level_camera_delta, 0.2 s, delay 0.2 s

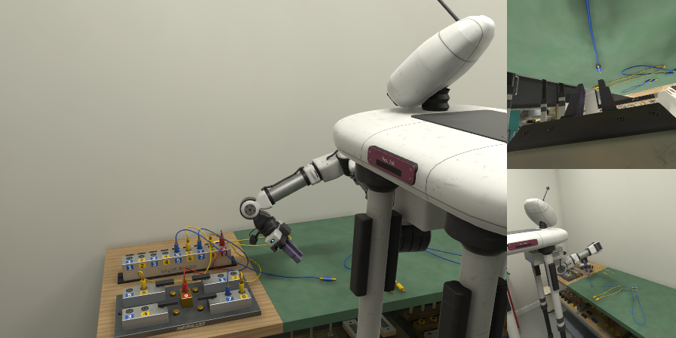R 130 680 1264, 68 72 -14, 20 0 98, 26. Base. Camera 774, -1 29 96, 100 2 0

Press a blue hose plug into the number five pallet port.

R507507499500500500500 B500500500
